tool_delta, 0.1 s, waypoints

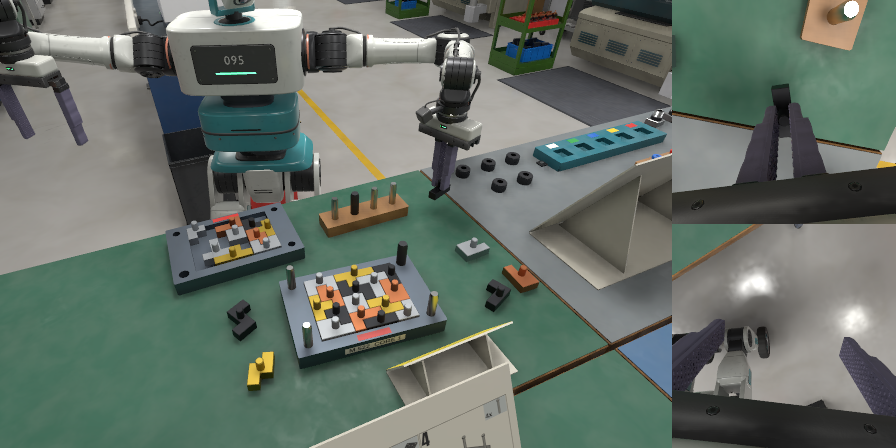R -623 419 841, 0 100 0, -97 -1 24, 128. L 240 560 847, 0 100 0, -68 0 73, 13. Base. Camera 638, -1 63 78, 100 2 0

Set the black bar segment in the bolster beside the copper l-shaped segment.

R500500500 L504503458500500500487 B500500500
